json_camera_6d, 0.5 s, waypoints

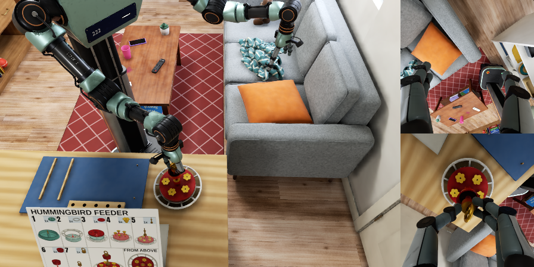R -96 126 1063, 2 59 80, -63 -62 47, 17, tips 0 -18 144, 12 17 146, -12 17 146. L 351 -329 1272, 3 59 80, -67 61 -42, 126, tips 0 75 145, 12 -74 147, -12 -74 147. Base. Camera 1111, -3 -60 -80
{"right": {"position": [-0.096, 0.126, 1.063], "rotation": [-0.775, 0.517, -0.364, -0.632, -0.617, 0.470], "gripper": 0.017, "thumb": [0.000, -0.018, 0.144], "index": [0.012, 0.017, 0.146], "middle": [-0.012, 0.017, 0.146]}, "left": {"position": [0.351, -0.329, 1.272], "rotation": [0.741, 0.528, -0.415, -0.671, 0.607, -0.424], "gripper": 0.126, "thumb": [0.000, 0.075, 0.145], "index": [0.012, -0.074, 0.147], "middle": [-0.012, -0.074, 0.147]}, "base": [0.000, 0.000, 0.000]}

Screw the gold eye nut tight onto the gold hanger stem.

{"right": {"position": [-0.096, 0.130, 1.068], "rotation": [-0.775, 0.517, -0.363, -0.631, -0.617, 0.470], "gripper": 0.002, "thumb": [0.000, 0.000, 0.137], "index": [0.012, 0.001, 0.140], "middle": [-0.012, 0.002, 0.140]}, "left": {"position": [0.351, -0.330, 1.272], "rotation": [0.742, 0.526, -0.416, -0.670, 0.608, -0.425], "gripper": 0.126, "thumb": [0.000, 0.075, 0.145], "index": [0.012, -0.074, 0.147], "middle": [-0.012, -0.074, 0.147]}, "base": [0.000, 0.000, 0.000]}
